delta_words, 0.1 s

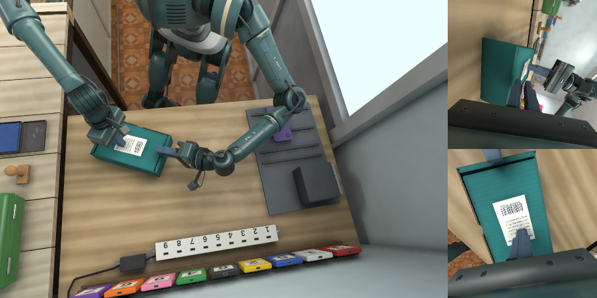R -262 756 262, 12 98 -17, -29 -13 -95, 0. L -131 745 235, -92 30 25, -29 -95 9, 9. Base. Camera 836, 8 95 31, 100 -9 0

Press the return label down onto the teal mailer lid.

R down 1 tipaway 0 open 1 L right 8 down 12 near 2 tipaway 0 open 1 B500500500
